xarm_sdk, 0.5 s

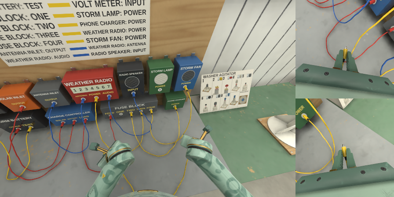R 354 -223 905, 52 -26 -82, -45 -89 0, 11. L 293 192 897, 29 51 -81, 86 -50 0, 11. Base. Head 0 47. Camera 115 0 1478, 68 0 -74, 0 -100 0
right.set_servo_cartesian([353.6, -223.5, 904.7, 179.7, -35.4, -26.5])
right.set_gripper_position(89)
left.set_servo_cartesian([292.9, 192.4, 897.2, -179.7, -35.7, 59.6])
left.set_gripper_position(88)
base.move(0.0, 0.0, 0.0)
head.move(0.0, 47.3)

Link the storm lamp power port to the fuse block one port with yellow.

right.set_servo_cartesian([375.2, -181.5, 931.5, 180.2, -35.3, -6.4])
right.set_gripper_position(3)
left.set_servo_cartesian([332.2, 150.9, 919.8, -180.0, -35.3, 42.6])
left.set_gripper_position(0)
